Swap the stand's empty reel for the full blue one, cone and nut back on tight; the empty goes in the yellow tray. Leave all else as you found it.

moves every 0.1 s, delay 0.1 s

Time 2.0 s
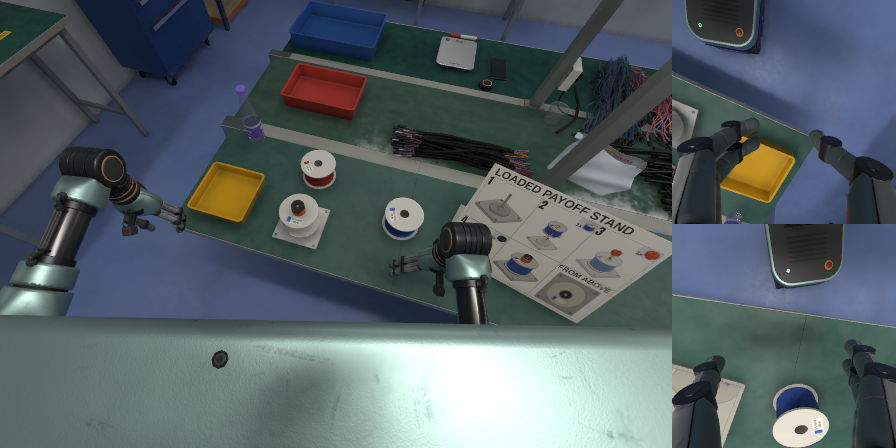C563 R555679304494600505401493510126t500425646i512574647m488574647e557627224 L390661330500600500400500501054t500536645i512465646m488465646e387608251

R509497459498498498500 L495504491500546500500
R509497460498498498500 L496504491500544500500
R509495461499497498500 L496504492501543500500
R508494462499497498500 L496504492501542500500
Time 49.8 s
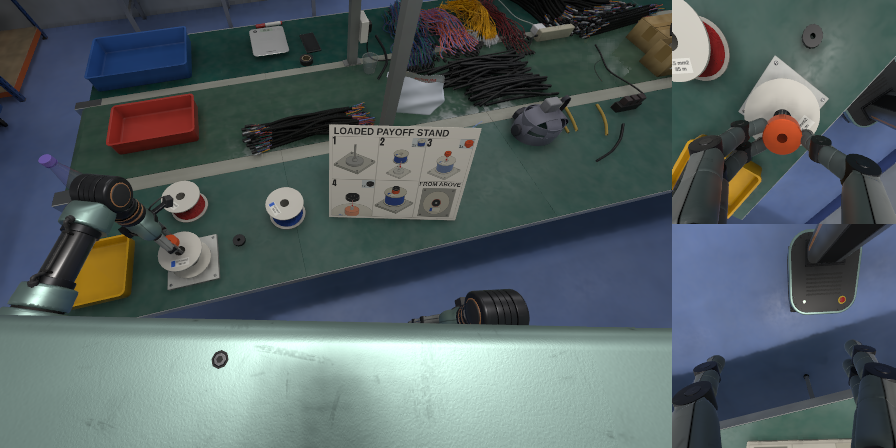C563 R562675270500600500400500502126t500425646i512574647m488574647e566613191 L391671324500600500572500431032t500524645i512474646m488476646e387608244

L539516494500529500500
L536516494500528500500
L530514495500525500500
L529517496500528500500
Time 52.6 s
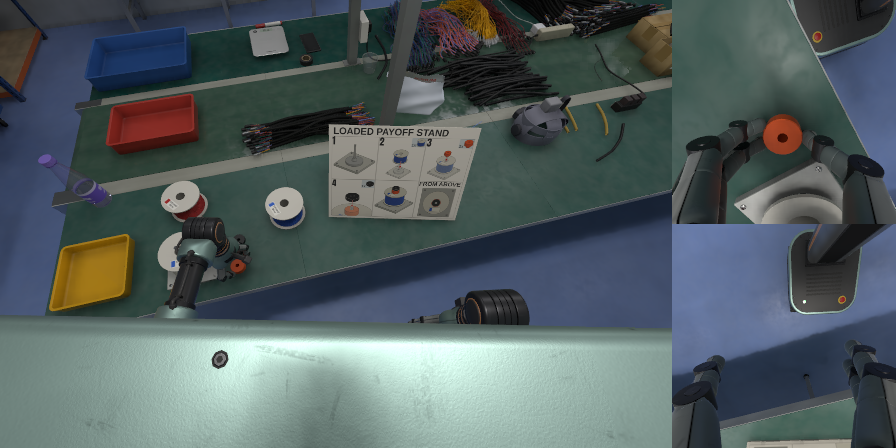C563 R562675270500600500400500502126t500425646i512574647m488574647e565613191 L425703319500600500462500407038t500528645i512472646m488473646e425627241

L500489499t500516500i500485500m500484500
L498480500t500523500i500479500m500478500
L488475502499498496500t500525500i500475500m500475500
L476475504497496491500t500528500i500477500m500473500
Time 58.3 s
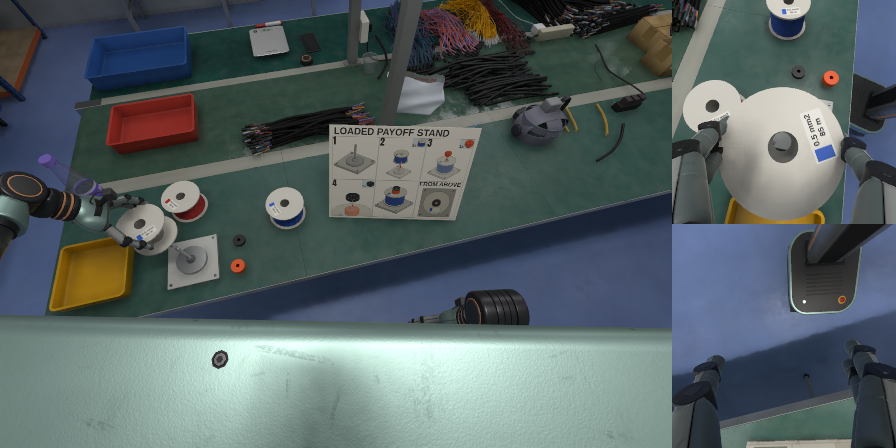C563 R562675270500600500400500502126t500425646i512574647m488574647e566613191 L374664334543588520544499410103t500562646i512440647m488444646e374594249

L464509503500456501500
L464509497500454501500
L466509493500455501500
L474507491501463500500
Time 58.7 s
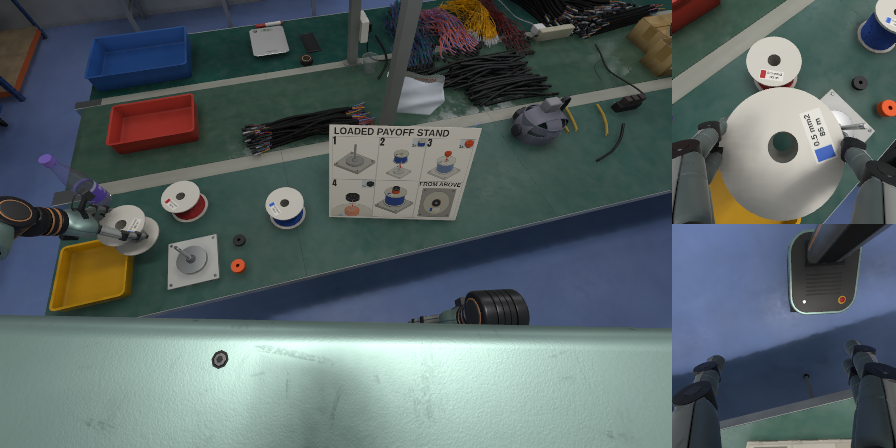C563 R562675270500600500400500502126t500425646i512574647m488574647e566613191 L357669335521588542590500456103t500562646i512440647m488444646e370588242

L479505490501468500500
L480505489500470500500
L479506488500469500500
L478506487500467500500
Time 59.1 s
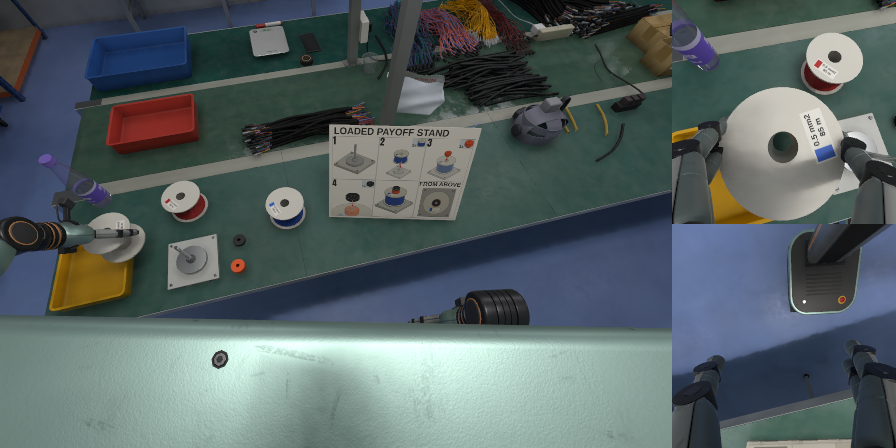C563 R562675270500600500400500502126t500425646i512574647m488574647e566613191 L346672331499588548600500503103t500562646i512440647m488444646e367582237

L477506487500466500500
L476506486500466500500
L474506484500465501500
L471506482500463501500
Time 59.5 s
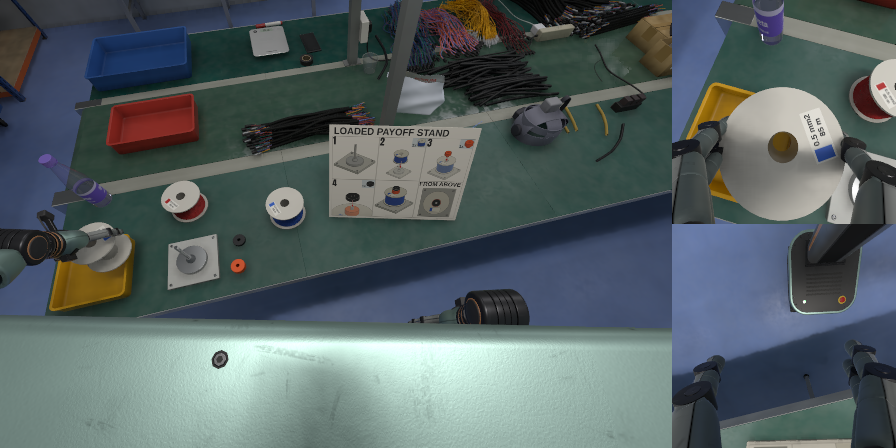C563 R562675270500600500400500502126t500425646i512574647m488574647e566613191 L335675325476588541586500550103t500562646i512440647m488444646e368583235

L470506481500464500500
L472505482500469500500
L476507482500478500500
L480510485500488501500
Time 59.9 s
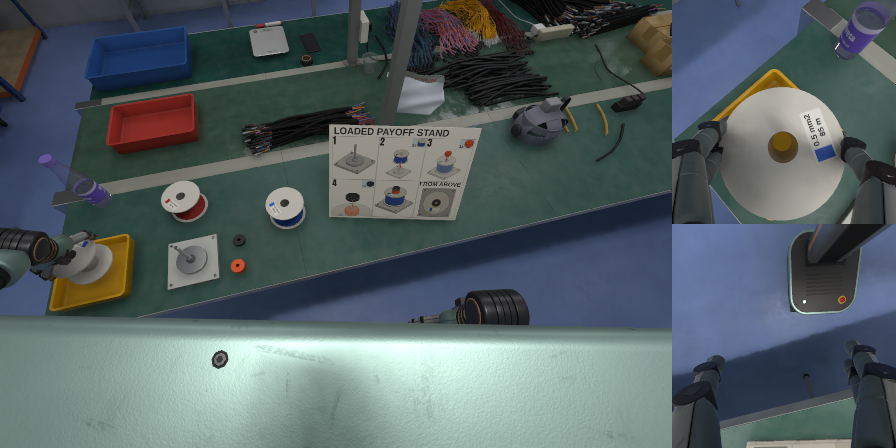C563 R562675270500600500400500502126t500425646i512574647m488574647e566613191 L322679317460588525552500585103t500562646i512440647m488444646e371589237

L485509489500494501500
L492504494500497500500
L498500497
hold
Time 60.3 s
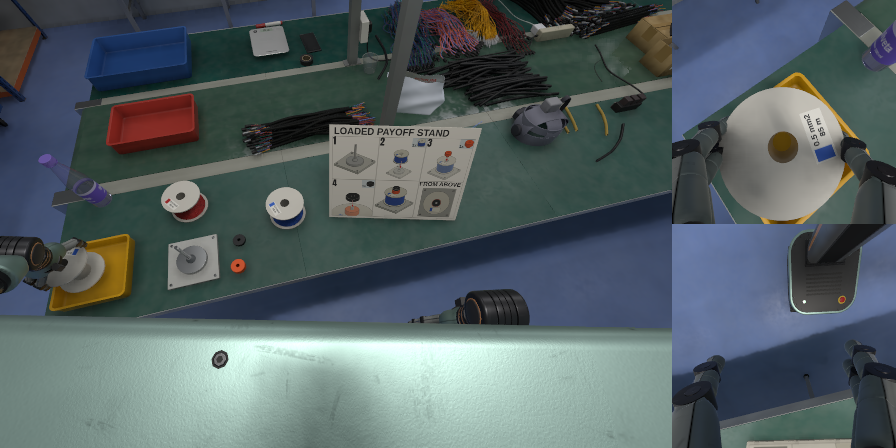C563 R562675270500600500400500502126t500425646i512574647m488574647e566613191 L316682313458588521544500590103t500562646i512440647m488444646e373592238

hold
L500500500
L499507501
L498515503
L499521502
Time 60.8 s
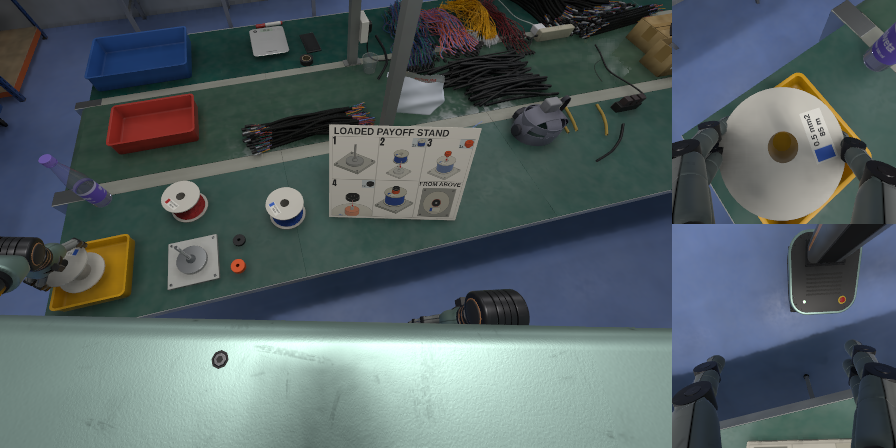C563 R562675270500600500400500502126t500425646i512574647m488574647e566613191 L316684313457588521544500590103t500562646i512440647m488444646e374594239

L501523501
L502518500
L502512499
L501505499
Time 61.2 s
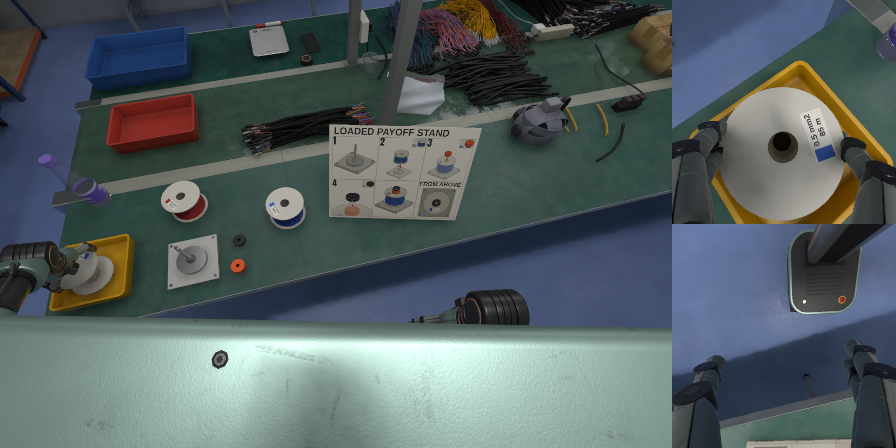C563 R562675270500600500400500502126t500425646i512574647m488574647e566613191 L315693314458588521544500590103t500562646i512440647m488444646e380601245

hold
hold
hold
Lt500476502i500522502m500519502
Lt500492501i500507501m500507501
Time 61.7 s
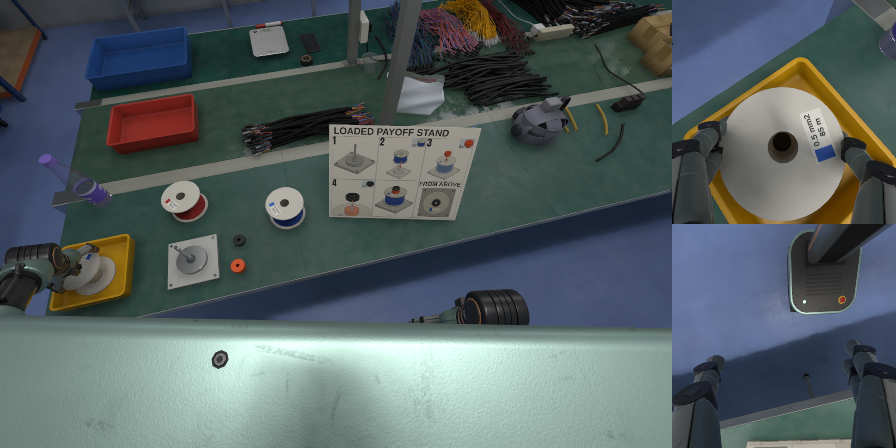C563 R562675270500600500400500502126t500425646i512574647m488574647e566613191 L315695314458588521544500590104t500563645i512440647m488444646e380602246

Lt500501500i500499500m500499500
Lt500501500i500498500m500498500
Lt500502501i500497501m500498501
Lt500502501i500497501m500497501
Lt500510501i500492501m500486501
Lt500509500i500491500
Lm500489499
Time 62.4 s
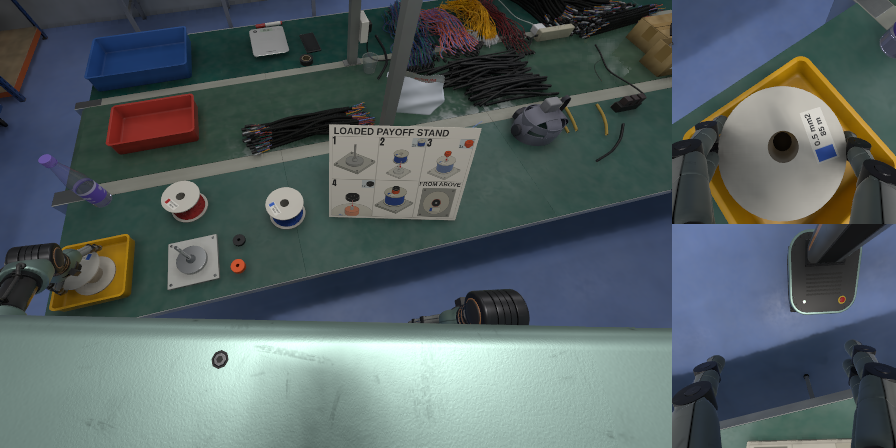C563 R562675270500600500400500502126t500425646i512574647m488574647e566613191 L315695314458588521544500590126t500573646i512430647m488430647e381602246

Lt500501500m500498500
L501496499t500499500m500501500
L500487499
L500477499
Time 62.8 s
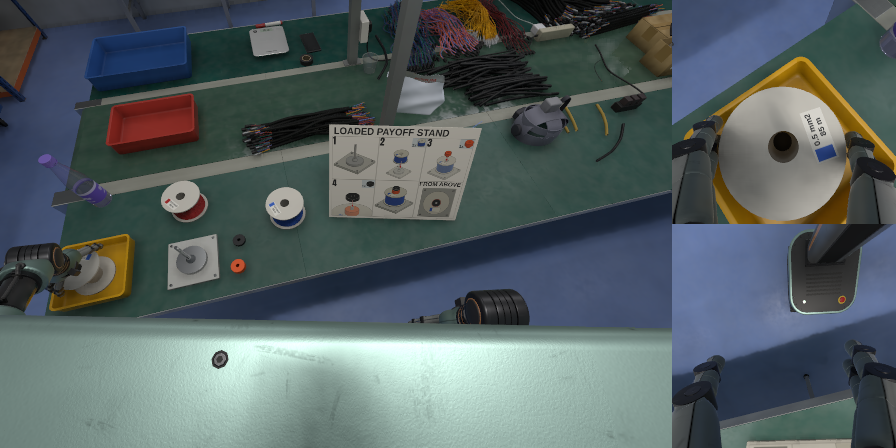C563 R562675270500600500400500502126t500425646i512574647m488574647e566613191 L315694314457588521544500590126t500575645i512426647m488426647e381602246

L501472499
L503473500
L513480504500503500500
L526487509500507500500
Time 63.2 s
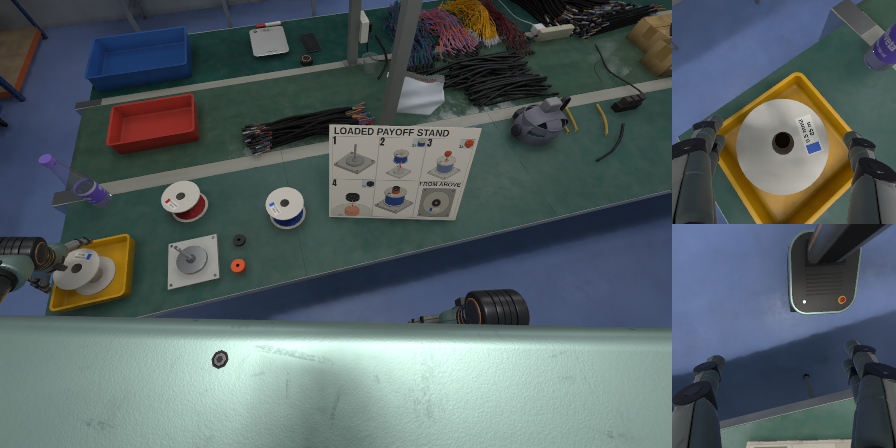C563 R562675271500600500400500502126t500425646i512574647m488574647e566613191 L316683314457588521545500589126t500575645i512426647m488426647e375595240

L537493513500511500500
L546496516500514500500
L549498517500517500500
L549499517500518499500
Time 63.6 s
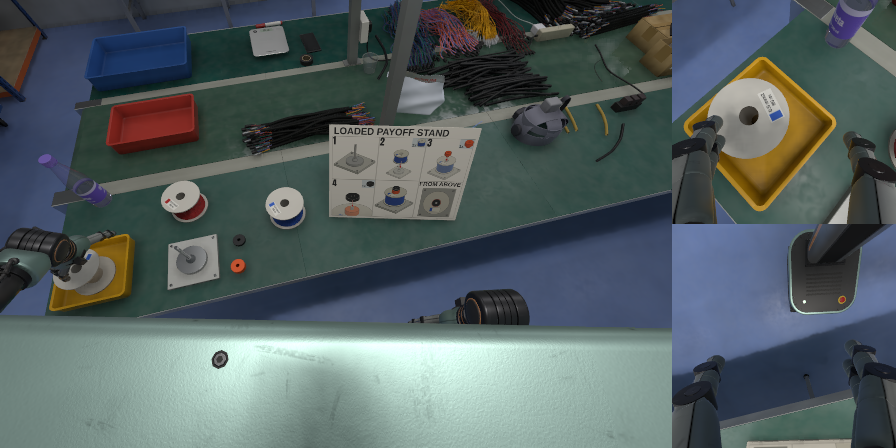C563 R562675270500600500400500502126t500425646i512574647m488574647e566613191 L333681320461588529560500580126t500575645i512426647m488426647e373593236

L549499517500519499500
L549499517500521500500
L549499517500521500500
L550499518500522500500
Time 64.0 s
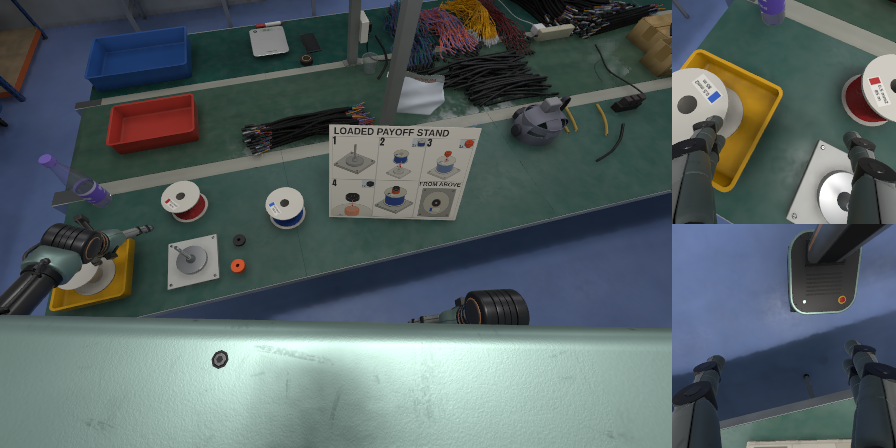C563 R562675270500600500400500502126t500425646i512574647m488574647e566613191 L355681328472588538581501558126t500575645i512426647m488426647e377597233

L549499518500523500500
L549499518500523499500
L549500518500524499500
L548499518501524500500
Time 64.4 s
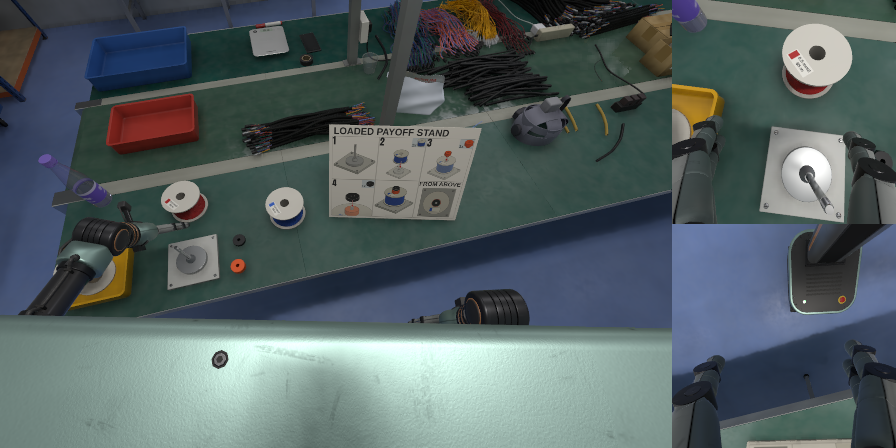C563 R562675270500600500400500502126t500425646i512574647m488574647e566613191 L376681336486588545596500528126t500575645i512426647m488426647e384605234

L549499518501524500500
L549499517500524500500
L549499518500524499500
L548500518500523499500
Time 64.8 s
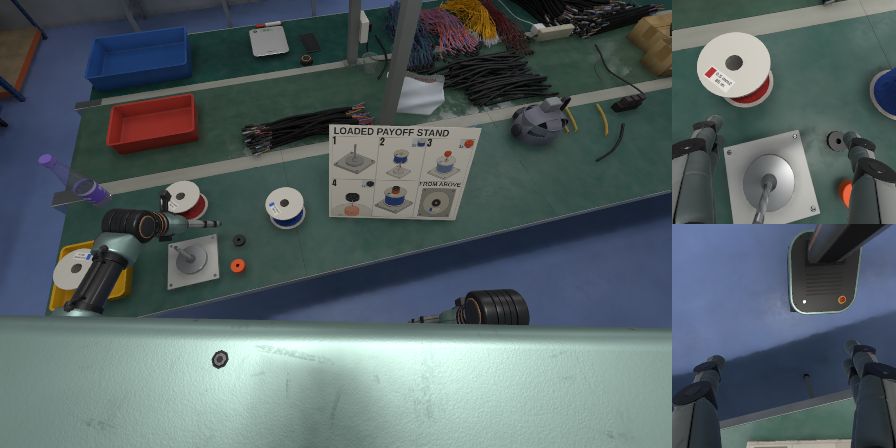C563 R562675270500600500400500502126t500425646i512574647m488574647e566613191 L398681344504588548600501492126t500575645i512426647m488426647e394614238

L549500518500523500500
L550499519500523500500
L549499519500522500500
L549499518500521500500
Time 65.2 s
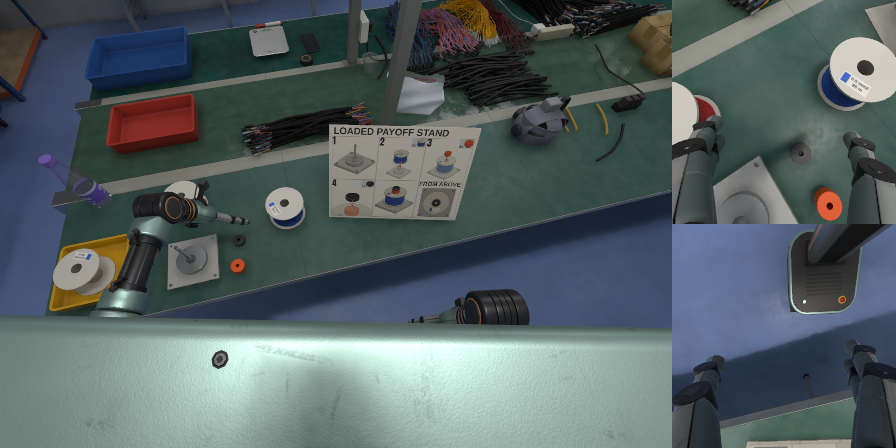C563 R562675270500600500400500502126t500425646i512574647m488574647e565613191 L419681352520588544591500459126t500575645i512426647m488426647e407621246

L548499518500520500500
L549499518500519500500
L549501518500517500500
L547502517500515500500
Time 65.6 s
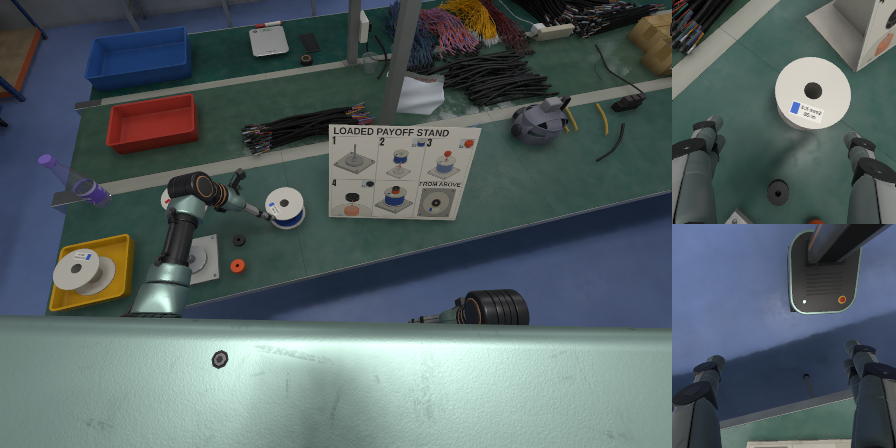C563 R562675270500600500400500502126t500425646i512574647m488574647e565613191 L440682360531588536575500434126t500575645i512426647m488426647e422625258

L538503514500512500500
L527504509500508500500
L514504504500504500500
L506502502
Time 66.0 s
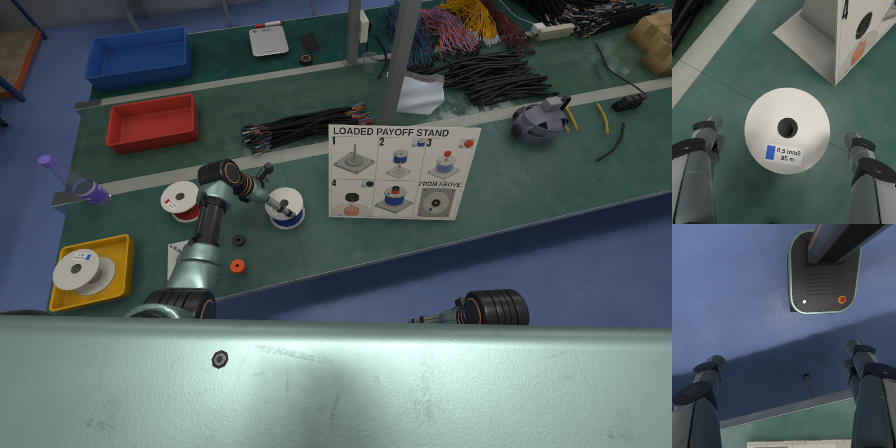C563 R562675270500600500400500502126t500425646i512574647m488574647e565613191 L455684366536588530564500423126t500575645i512426647m488426647e433623268

L502500500
hold
hold
hold
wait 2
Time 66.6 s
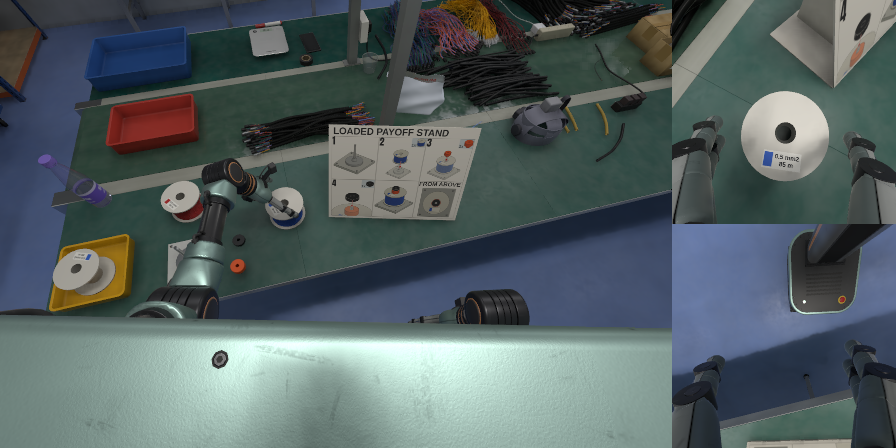C563 R562675270500600500400500502126t500425646i512574647m488574647e565613191 L456684366537588530564500423126t500575645i512426647m488426647e435623269

L499499499
hold
L499499499
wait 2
L505502501501501500500
L510507503
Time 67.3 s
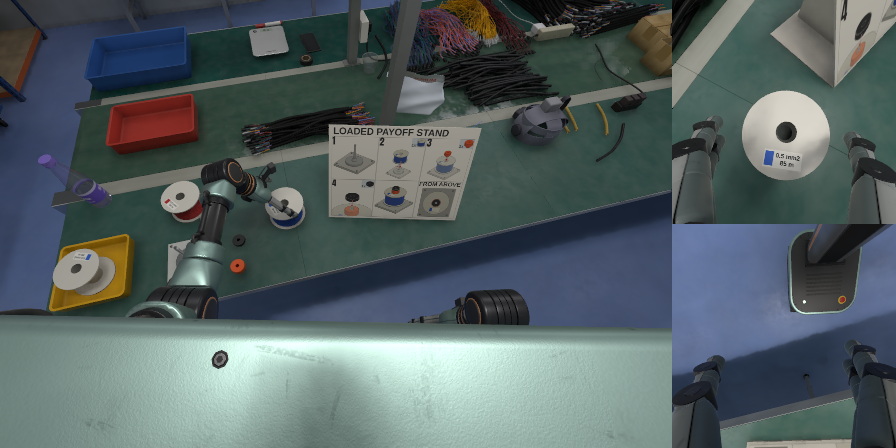C563 R562675270500600500400500502126t500425646i512574647m488574647e565613191 L456684366537588530564500423126t500575645i512426647m488426647e435623269

L508514503
L503520501
L500520499
L499515499
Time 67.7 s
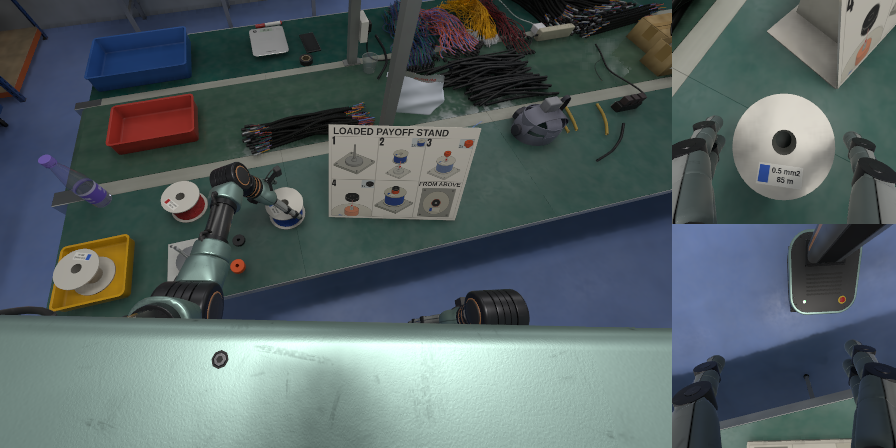C563 R562675270500600500400500502126t500425646i512574647m488574647e565613191 L458691367537588530563500422126t500575645i512426647m488426647e437622272

L499509499
L500504499
hold
hold
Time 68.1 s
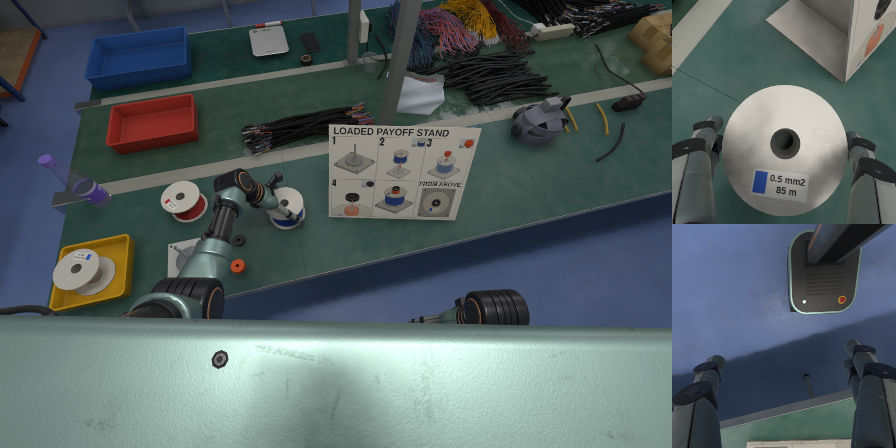C563 R562675270500600500400500502126t500425646i512574647m488574647e565613191 L458695368537588531563501422126t500575645i512426647m488426647e437622273

hold
Lt500494500i500505500m500505500
hold
Lt500495500m500504500
Lt500496500i500503499m500504500
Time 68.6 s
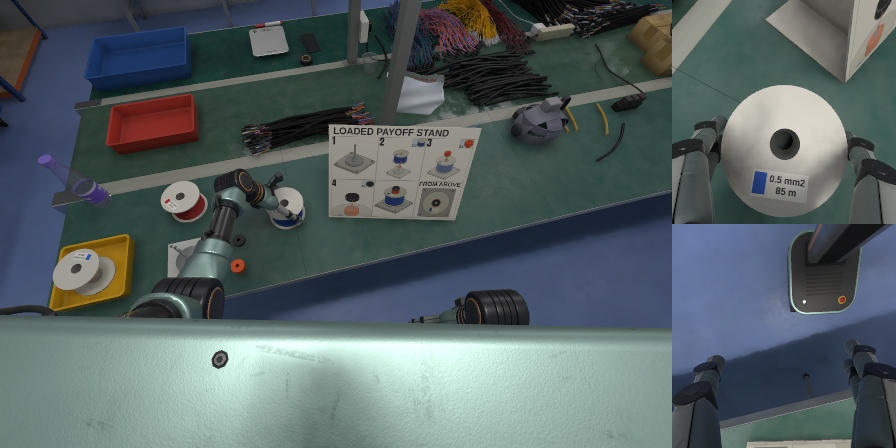C563 R562675270500600500400500502126t500425646i512574647m488574647e565613191 L458695367537588531563501422120t500569645i512431647m488432647e437622273

Li500504500m500504500
Li500504500m500504500
L500499499t500503500i500504500m500504500
Lt500503500i500504500m500504500
Li500504499m500504499
Li500499499m500504499
Li500498500m500504500
Lm500506500
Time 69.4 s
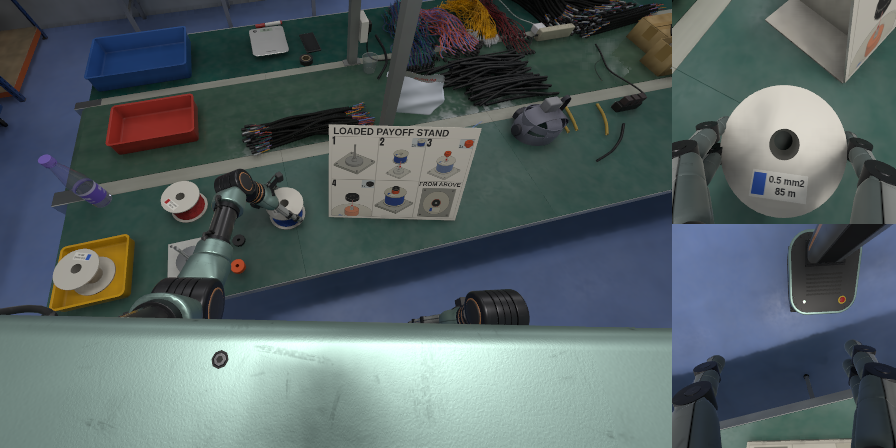C563 R562675270500600500400500502126t500425646i512574647m488574647e565613191 L459695367537588531563501422115t500571645i512436646m488441646e437622273

Lt500485503i500512502m500509502
Lt500471503i500523502m500518501
Lt500461502i500530501m500527501
L500499499500500500500m500528500
L499496499t500467501i500529501m500529500
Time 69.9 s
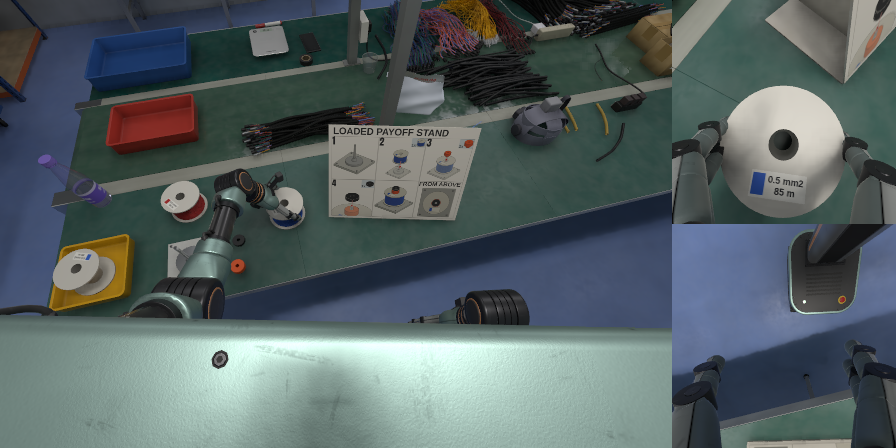C563 R562675270500600500400500502126t500425646i512574647m488574647e565613191 L459695367537588530563500423104t500563646i512440647m488443646e437622273

L499491499t500468501
L494484497501502500500
L487477492501504499500
L475472484501507500500
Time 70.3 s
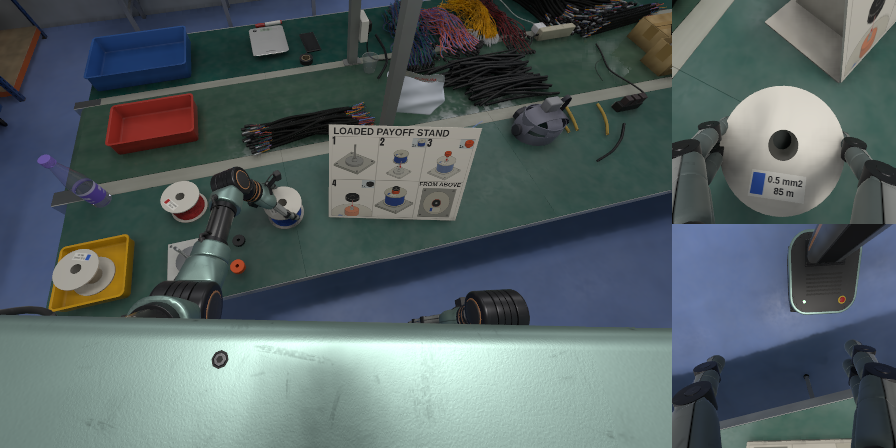C563 R562675270500600500400500502126t500425646i512574647m488574647e565613190 L457692366538588529562500421104t500563646i512440647m488443646e436622271

L466472478500509500500
L461474476500511500500
L459475475500513500500
L459476474500515500500
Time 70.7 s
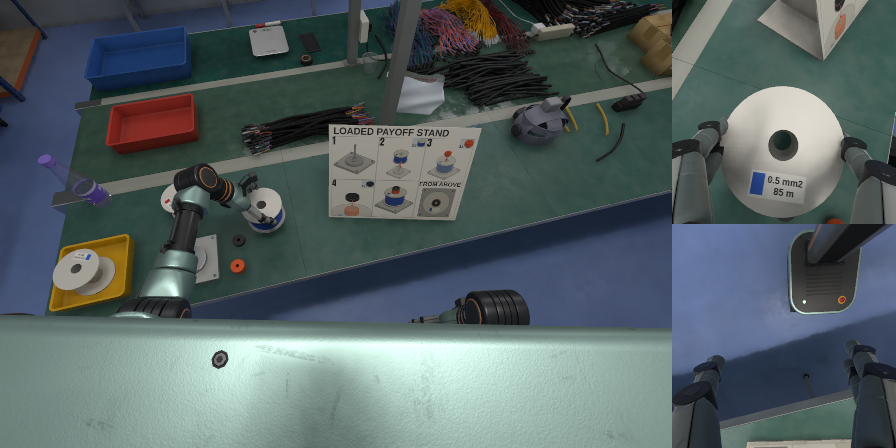C563 R562675270500600500400500502126t500425646i512574647m488574647e566613191 L443682357542588524550500413104t500563646i512440647m488443646e424623264

L460476474500515500500
L461477474500515500500
L460477474500516500500
L460477474500516500500
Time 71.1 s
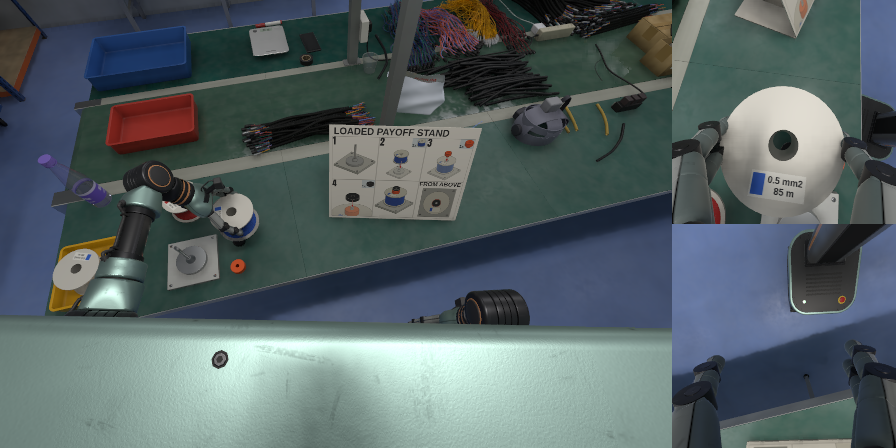C563 R562675270500600500400500502126t500425646i512574647m488574647e566613191 L425673346546588514529500404104t500563646i512440647m488443646e406619258

L460477474499515500500
L460477475499515500500
L460477474500514500500
L461479474500513500500
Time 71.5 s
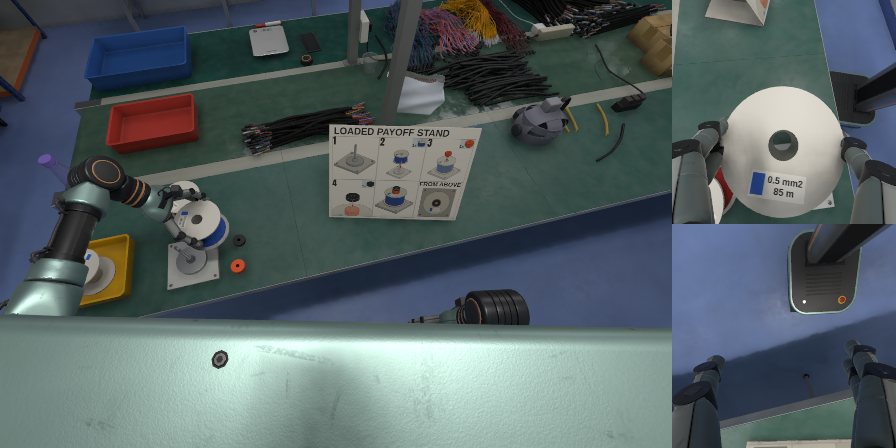C563 R562675270500600500400500502126t500425646i512574647m488574647e566613191 L408664335548588503506500400104t500563646i512440647m488443646e390609255

L461483473500512500500
L467491477500509500500
L479502485500506500500
L489506492
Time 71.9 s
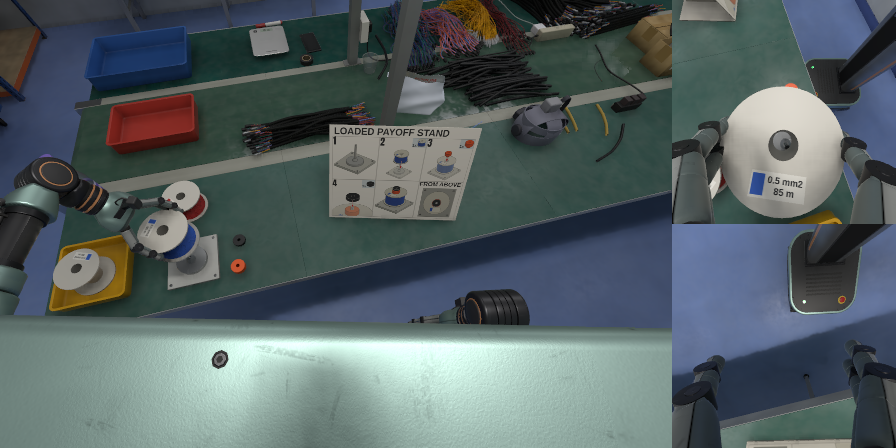C563 R562675270500600500400500502126t500425646i512574647m488574647e566613191 L393660325548587496491500400104t500563646i512440647m488443646e378598250

L496504496499502501500
hold
hold
hold
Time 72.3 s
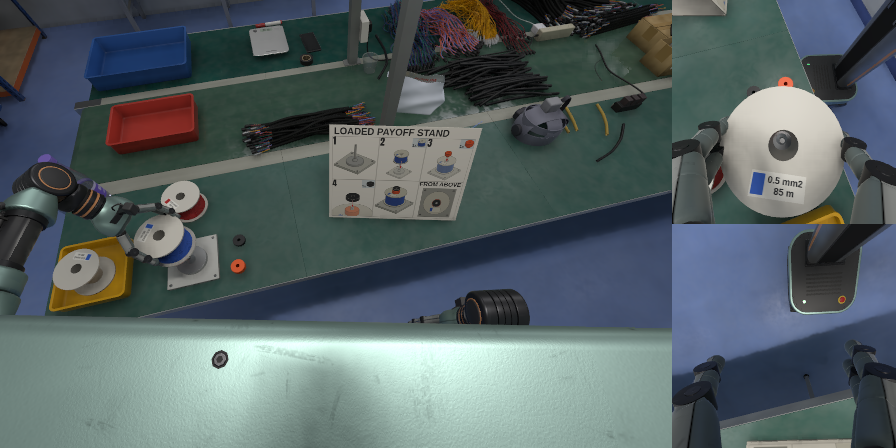C563 R562675270500600500400500502126t500425646i512574647m488574647e566613191 L390663323548588494488499401104t500563646i512440647m488443646e378598250

hold
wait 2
L502496499
hold
hold
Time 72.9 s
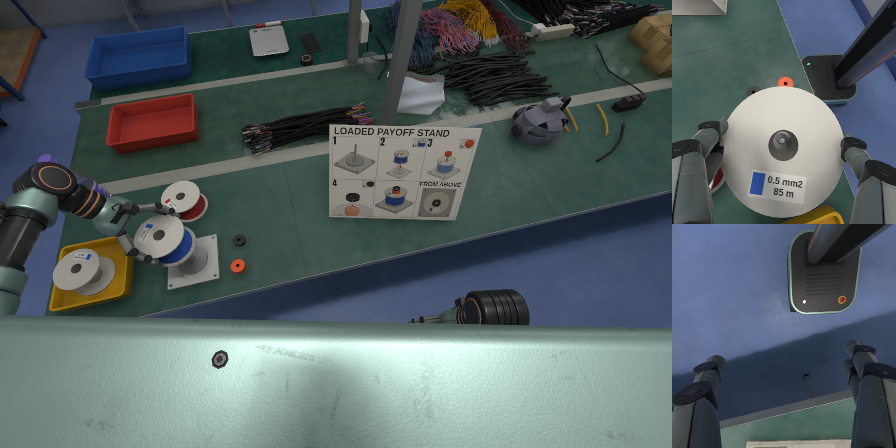C563 R562675270500600500400500502126t500425646i512574647m488574647e566613191 L391663324548588494488499401104t500563646i512440647m488443646e378598250

hold
L501509498501500501500
L501522498501500502500
L501529498
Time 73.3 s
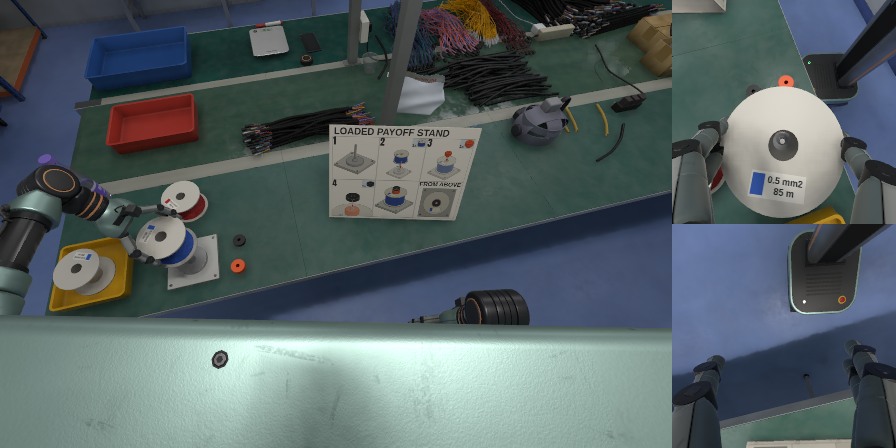C563 R562675270500600500400500502126t500425646i512574647m488574647e566613191 L391666323547588494488500401104t500563646i512440647m488443646e379599250

L501530499
L501532499
L501530499
L501523499
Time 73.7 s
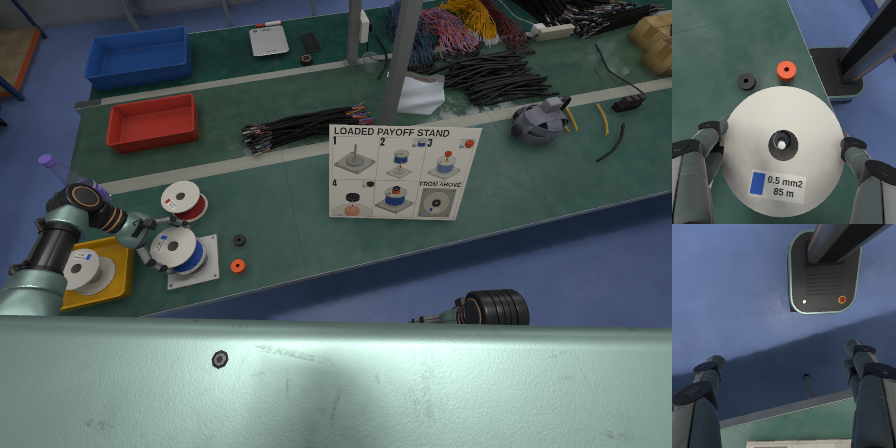C563 R562675270500600500400500502126t500425646i512574647m488574647e566613191 L391681323547588494488500401104t500563646i512440647m488443646e386606253

L501514499
L500509499
L500506499
L501503499
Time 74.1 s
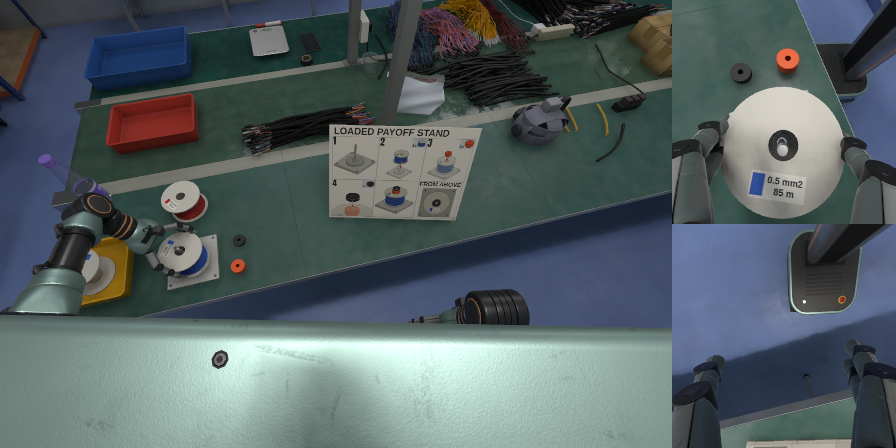C563 R562675270500600500400500502126t500425646i512574647m488574647e566613191 L391689323547588494488500401104t500563646i512440647m488443646e390609256

hold
L502499498
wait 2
L502501498t500484502i500515501m500515501
Lt500500501i500500501m500500501
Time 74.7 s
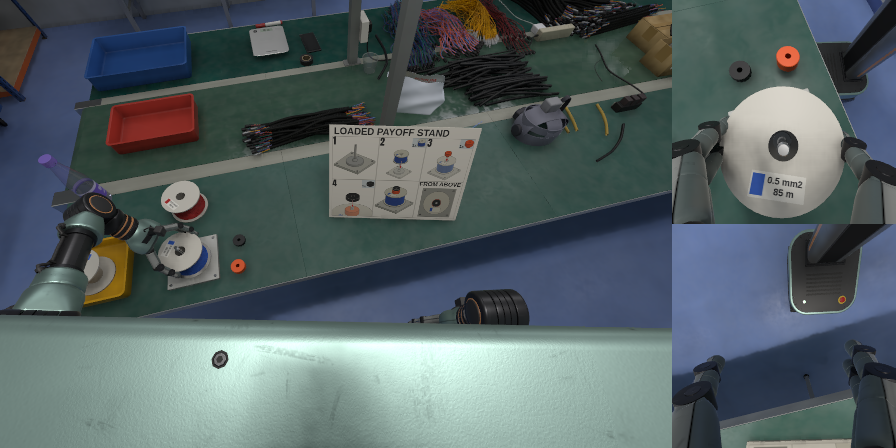C563 R562675270500600500400500502126t500425646i512574647m488574647e566613191 L390689323546588494488500401104t500563646i512440647m488443646e391610257

Lt500501500i500498500m500499500
Lt500502500i500498500m500498500
Lt500502500i500498500m500498500
Lt500506500i500493500m500490500
Lt500507501i500491500m500487500
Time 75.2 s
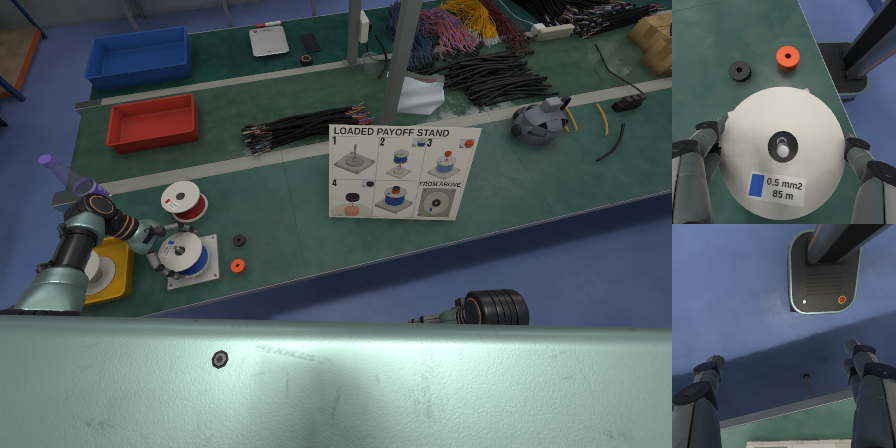C563 R562675270500600500400500502126t500425646i512574647m488574647e566613191 L391690323546588494488500401113t500568645i512436647m488439646e391610258

Lt500505500m500489500
Lt500501500i500498500m500497500
hold
L500493500
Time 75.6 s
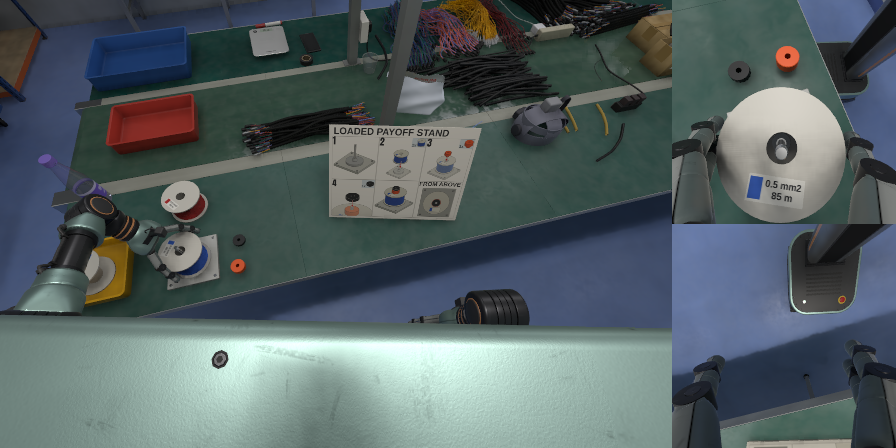C563 R562675270500600500400500502126t500425646i512574647m488574647e566613191 L391690323546588494488500401126t500573646i512428646m488426646e391610257

L500482500m500501500
L500476499
L500478498
L501483499
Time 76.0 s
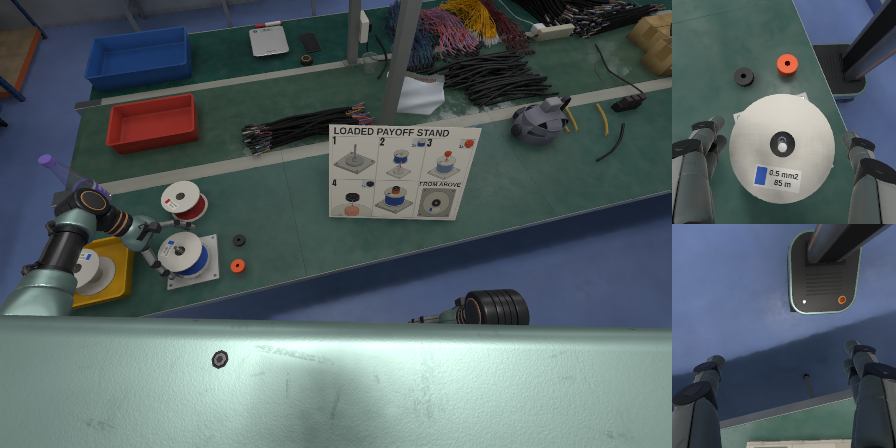C563 R562675270500600500400500502126t500425646i512574647m488574647e566613191 L390683323546589495488500401126t500574645i512428647m488428646e388608255

L501490500
L501495499
hold
hold
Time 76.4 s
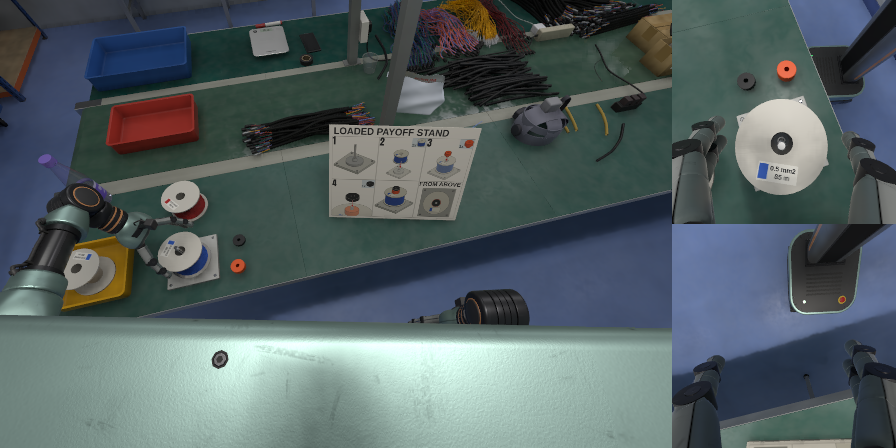C563 R562675270500600500400500502126t500425646i512574647m488574647e566613191 L391679323546588494488500401126t500574645i512428647m488428646e386606253

hold
hold
L508500499t500495500i500504500m500505500
L516501498t500488500i500512500m500513500
L524502496t500488500i500512500m500512500
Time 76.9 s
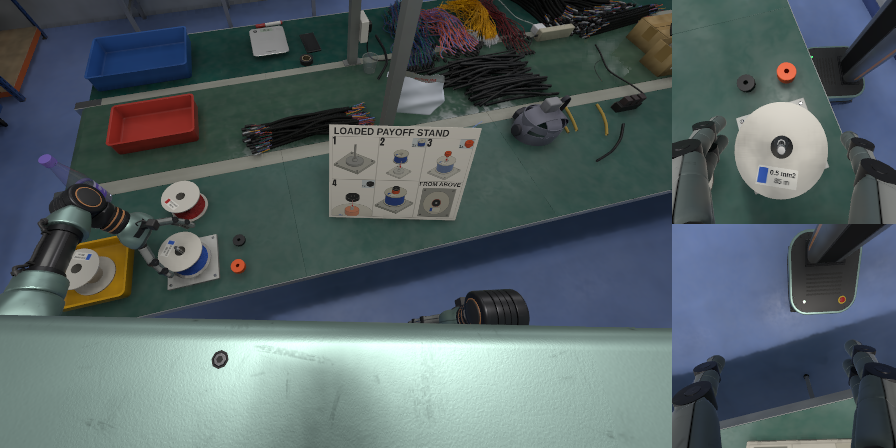C563 R562675270500600500400500502126t500425646i512574647m488574647e566613191 L393680323546588494488500401122t500570646i512431647m488431647e386607253

L529503496t500491500i500511500m500512500
L533504495500496502500t500494500i500511500m500512500
L532504495500492504500t500495500i500512500m500512500
L530504495500485508500t500494500i500511500m500512500
